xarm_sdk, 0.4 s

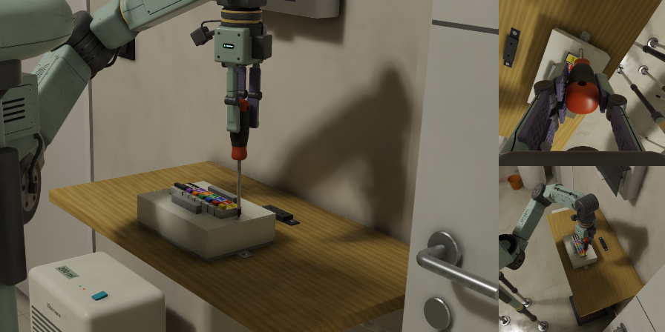R 541 -220 230, 0 -1 -100, -100 -9 0, 30. Base. Camera -564 -898 543, 82 49 -29, 52 -85 3
arm.set_servo_cartesian([540.9, -220.2, 230.4, 179.8, -0.7, -84.8])
arm.set_gripper_position(212)
base.move(0.0, 0.0, 0.0)

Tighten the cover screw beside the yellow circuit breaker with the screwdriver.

arm.set_servo_cartesian([543.6, -219.0, 225.4, 179.9, -0.4, -140.3])
arm.set_gripper_position(144)
base.move(-0.1, 0.1, 0.0)
